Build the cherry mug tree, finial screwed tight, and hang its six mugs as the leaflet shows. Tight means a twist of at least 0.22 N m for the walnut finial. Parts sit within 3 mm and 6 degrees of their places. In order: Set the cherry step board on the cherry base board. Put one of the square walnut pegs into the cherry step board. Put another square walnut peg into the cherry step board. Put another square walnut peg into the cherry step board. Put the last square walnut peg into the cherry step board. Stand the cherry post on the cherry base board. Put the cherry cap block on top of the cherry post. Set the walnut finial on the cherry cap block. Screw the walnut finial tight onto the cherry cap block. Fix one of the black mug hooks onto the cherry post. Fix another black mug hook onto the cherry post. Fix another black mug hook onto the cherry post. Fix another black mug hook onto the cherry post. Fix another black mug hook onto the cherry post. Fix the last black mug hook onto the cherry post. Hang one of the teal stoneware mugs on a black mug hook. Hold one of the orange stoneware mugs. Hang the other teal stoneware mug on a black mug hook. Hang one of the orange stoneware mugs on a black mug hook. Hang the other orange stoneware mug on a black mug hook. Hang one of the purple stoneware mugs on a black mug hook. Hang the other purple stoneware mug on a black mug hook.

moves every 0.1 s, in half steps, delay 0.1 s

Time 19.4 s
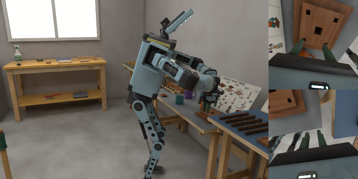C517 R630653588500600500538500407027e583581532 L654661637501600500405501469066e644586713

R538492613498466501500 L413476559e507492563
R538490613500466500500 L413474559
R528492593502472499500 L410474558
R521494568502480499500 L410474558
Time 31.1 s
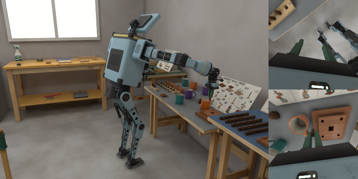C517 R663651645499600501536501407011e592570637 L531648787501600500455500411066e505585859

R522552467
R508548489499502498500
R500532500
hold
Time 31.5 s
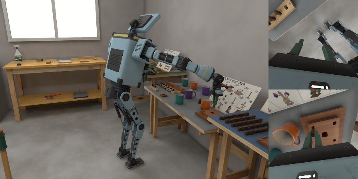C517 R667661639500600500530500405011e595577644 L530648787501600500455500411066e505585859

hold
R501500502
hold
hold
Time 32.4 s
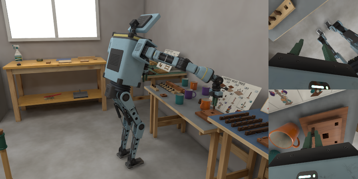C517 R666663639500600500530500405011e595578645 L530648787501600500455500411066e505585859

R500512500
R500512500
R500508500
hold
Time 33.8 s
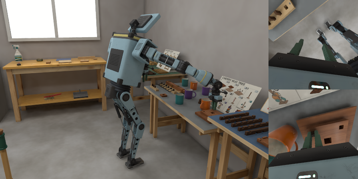C517 R666672639500600500530500405011e597585653 L530648787501600500455500411066e505585859

R500504500
hold
hold
R500504500500500500516
hold
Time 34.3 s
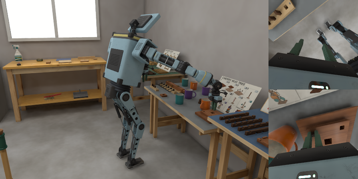C517 R666672639500600500530500405011e597585653 L530648787501600500455500411066e505585859

hold
hold
hold
hold
R502476495 L487500519
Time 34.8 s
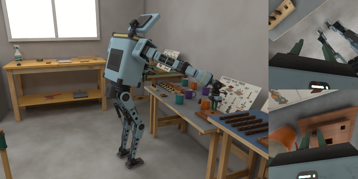C517 R666672640500600500530500405026e597585653 L530648787501600500455500411066e505585859

R499450498 L472500544
R489444519500494500500 L455498570
R476454542500488500500 L446500583
R466454560500484500500e476450449 L455500570
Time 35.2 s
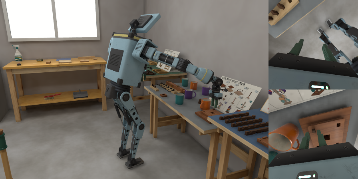C517 R665664642500600500533500406027e593576641 L523648798501600500455500411066e489581869

R460450570500480500500 L468500548
R455448579501478502500 L481500529
R448450591501476502500
R441452601501474502500 L499500503
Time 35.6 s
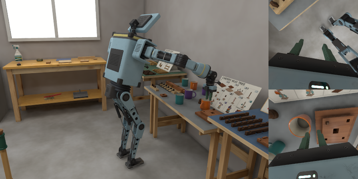C517 R656652658500600500547500412027e588567632 L517648808501600500455500411066e478579873

R439458604501472502500
R437468605501472502500
R435474606500472500500
R435480606500474500500
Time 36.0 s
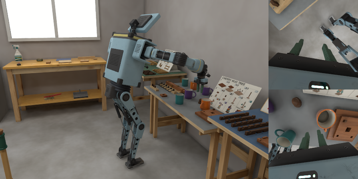C517 R642644681500600500564500423027e587566632 L517648808501600500455500411066e479579873

R432486605501474502500e524502526
R430492606501472502500
R430494606501472502500
R430498606501474502500
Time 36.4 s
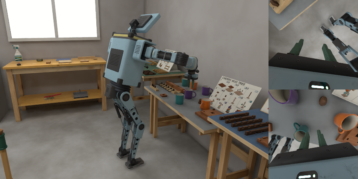C517 R627641705500600500579500439027e593568639 L517648808501600500455500411066e479579873

R432498605500474500500
R430500606500474500500e540518572
R430502606501474502500e539516583
R432504605501474502500e536520591
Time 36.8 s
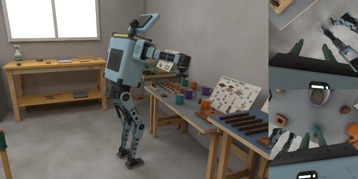C517 R612641728500600500589500455027e602572655 L517648808501600500455500411066e479579873

R433506607500474500500e532524600
R433508607500472500500e524526608
R434508609503472501500e517522611
R436514608501474502500e508522616
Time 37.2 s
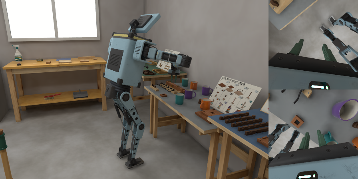C517 R597642752500600500597500475027e608577679 L517648808501600500455501411066e479579873

R438516607500474500500e498522618
R438516609502474499500e487520619
R438522609500474500500e478522618
R443526609500474500500e469520616
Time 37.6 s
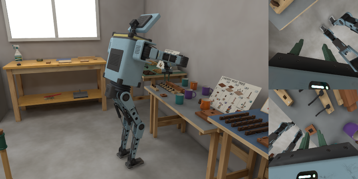C517 R583646776500600500600500495027e605582705 L517648808501600500455500411066e479579873

R445528608502472499500e458518613
R446528610502472499500e449516608
R446532610503474501500e438516607
R449538603503476501500e431516599
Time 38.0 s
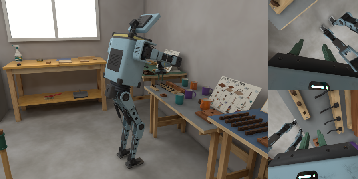C517 R571652800500600499599500516027e594586730 L517648808501600500455500411066e479579873

R456540594502478499500
R469546570502484499500
R486552535502492499500
R499544512502496499500
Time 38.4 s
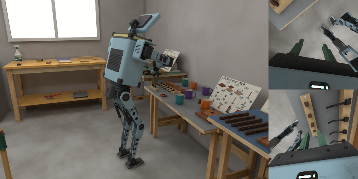C517 R562661818500600500596500530027e580590745 L517648808501600500455500411066e479579873

hold
hold
R502500499
hold
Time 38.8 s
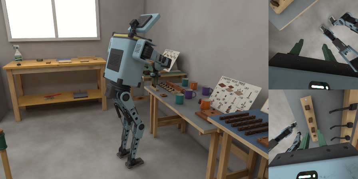C517 R562665818500600500595500531027e579591745 L517648808501600500455500411066e479579873

hold
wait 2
R500522500
R499540498
R499538498498500501500
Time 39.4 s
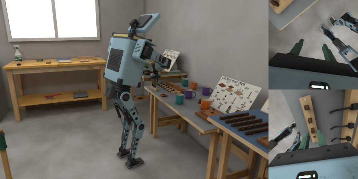C517 R562670818500600500595500531027e578594745 L517648808501600500455500411066e479579873

R502522499
R499512498
R500504500
hold
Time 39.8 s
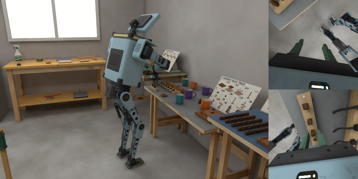C517 R562673818500600500595500531027e576595745 L517648808501600500455500411066e479579873

R500500500500500500473
hold
hold
hold
hold
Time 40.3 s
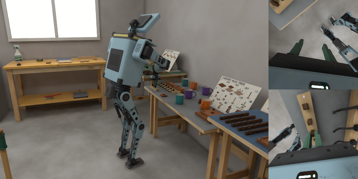C517 R562673818500600500595500531011e576595745 L517648808501600500455500411066e479579873

hold
R500486500
R500470500
R501456502
R503450496e524472495
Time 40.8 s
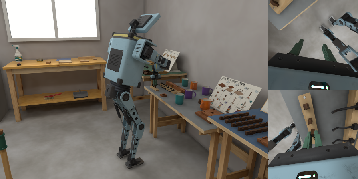C517 R562669818500600500595500531011e578593745 L517648808501600500455500411066e479579873

R510462475e538476478
R521480450
R534484422
R543480400
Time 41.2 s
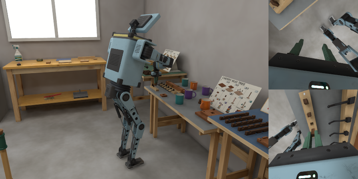C517 R565662810500600500595500530011e589589735 L517648808501600500455500411066e479579873

R546480392
R546480390e559480395
R546480390e551474392
R547480389e541476390
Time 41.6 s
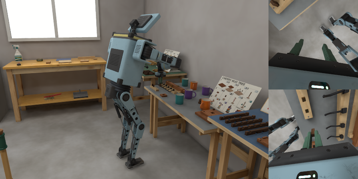C517 R576657787500600500595500530011e602585712 L517648808501600500455500411066e479579873

R547482389498504501500e531478388
R546482387496510502500e522476388
R545482388492518506500e512476390
R545484388489524510500e503476395
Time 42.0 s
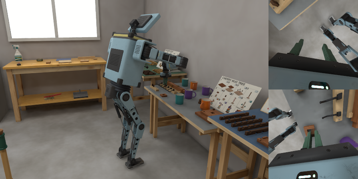C517 R586653762499600499597501525011e607580687 L517648808501600500455500411066e479579873

R545484388489528510500e495476396
R545486388488530508500e489474397
R545488388490532507500
R545488388492532506500
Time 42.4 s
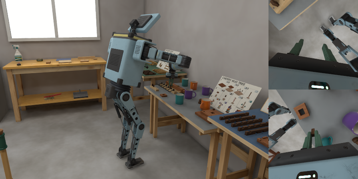C517 R596649737491599492600509503011e605575664 L517648808501600500455500411066e479579873

R543490389493532508500
R543492389493532508500
R546494390494532505500
R548498391495532503500
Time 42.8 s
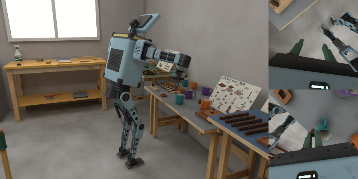C517 R605647713483598490597514478011e596570643 L517648808501600500455500411066e479579873

R546500392496532502500
R546500390496534502500
R548502391496534500500
R548506391497532499500
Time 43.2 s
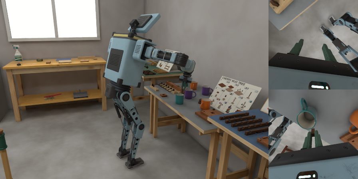C517 R616647688480598493587515454011e586565630 L517648808501600500455500411066e479579873

R546506392498532496500
R548506391497534495500
R548508391499534494500
R551510392499532494500
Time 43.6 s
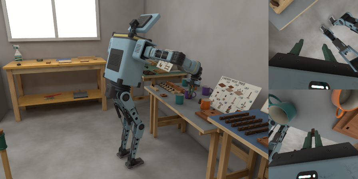C517 R626649664480598496573512433011e579562624 L517648808501600500455500411066e479579873

R551512392498532492500
R550510390498532490500
R550510390499530487500
R550512390499530487500
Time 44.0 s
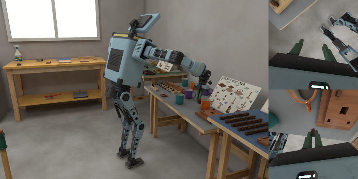C517 R637651640486599500555508417011e577562622 L517648808501600500455500411066e479579873

R551512392498530486500
R550514395496528486500
R542520412497524488500
R531528435498518490500e529522528
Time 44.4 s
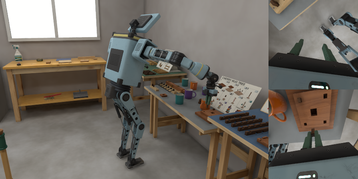C517 R648654616496600501536502407011e581566626 L517648808501600500455500411066e479579873

R517536466497510495500
R511538486498504496500
R503528496
hold
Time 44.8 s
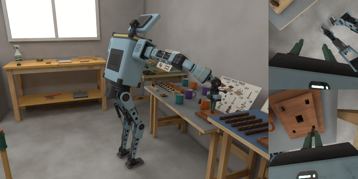C517 R651661609500600500530500405011e586570631 L517648808501600500455500411066e479579873

hold
hold
hold
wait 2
R500506500
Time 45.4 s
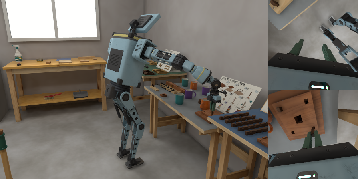C517 R651661609500600500530500405011e586570631 L517648808501600500455500411066e479579873

R502512499
R502514499
R500512500
R500510500
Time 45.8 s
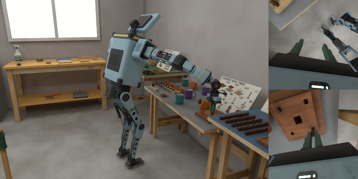C517 R651664609500600500530500405011e587573632 L517648808501600500455500411066e479579873

R499510498
R500508500
hold
hold
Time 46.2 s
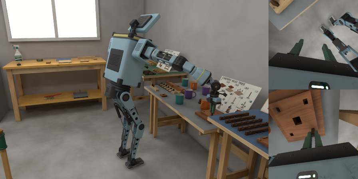C517 R651665609500600500530500405011e587574633 L517648808501600500455500411066e479579873

hold
hold
R498512501
R500526500
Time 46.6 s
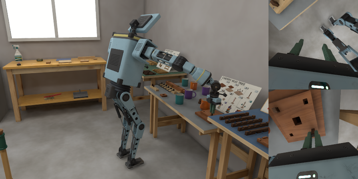C517 R651666609500600500530500405011e588575634 L517648808501600500455500411066e479579873

R499532498
R500530500
R499520498
R501516497
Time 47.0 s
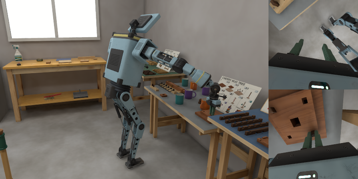C517 R651672610500600500530500405011e589580638 L517648808501600500455500411066e479579873

hold
hold
R501506497
R501512497
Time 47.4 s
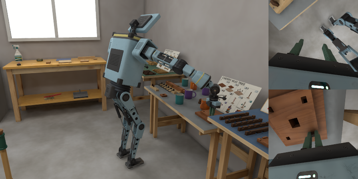C517 R651672610500600500530500405011e590581638 L517648808501600500455500411066e479579873

hold
hold
hold
R501512497500500500516
